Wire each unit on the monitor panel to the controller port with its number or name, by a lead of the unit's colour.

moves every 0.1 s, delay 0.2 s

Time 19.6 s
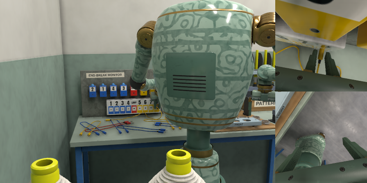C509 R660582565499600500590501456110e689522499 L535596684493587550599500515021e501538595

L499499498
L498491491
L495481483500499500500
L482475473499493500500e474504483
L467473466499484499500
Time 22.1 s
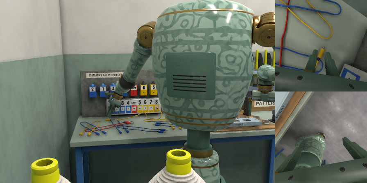C509 R660582565499600500590501456110e689522499 L452603656458590493462489592021e488537590

L498504501498514501500
L498505502498514501500
L498510501499510501500
L498513501
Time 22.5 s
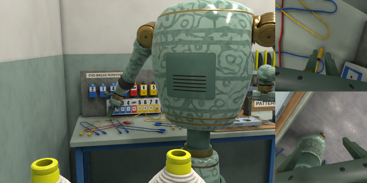C509 R660582565499600500590501456110e689522499 L451604657456590497474490596021e486538588

L499512501500502500500
L500507501
L500503500
hold
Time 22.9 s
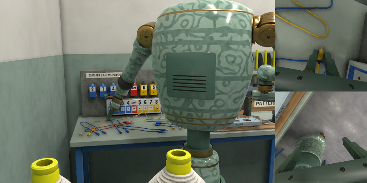C509 R660582565499600500590501456110e689522499 L451609657455589500483491598021e486537589

hold
L500500500500500500479
hold
hold
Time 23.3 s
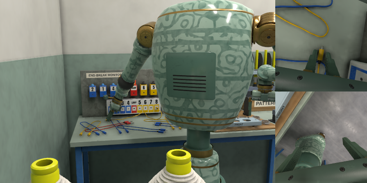C509 R660582565499600500590501456110e689522499 L451610657455589501483491598021e486537589

hold
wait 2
L504490495
L510480491
L521472488500504500500
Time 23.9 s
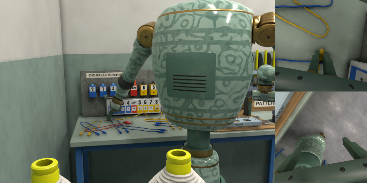C509 R660582565499600500590501456110e689522499 L451609657455589500483491598011e486537589

L532467489499509500500e502515474
L541468492498514500500e505513478
L546471496498519500500
L548474500498523500500
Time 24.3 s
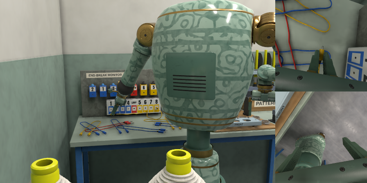C509 R660582565499600500590501456110e689522499 L459599653455589504490491599011e486543579

L550477502498526500500
L552479504498528500500e506503497
L552480506498528500500e504501502
L553482508498529500500e506500506
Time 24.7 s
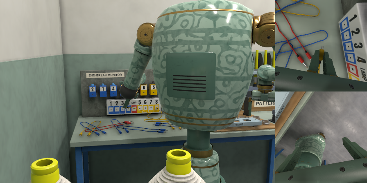C509 R660582565499600500590501456110e689522499 L482586653459589518527493596011e490547573

L555483509498530500500e507499509
L554483510498530500500e507497513
L555484511498530500500e508495517
L554486513498530500500
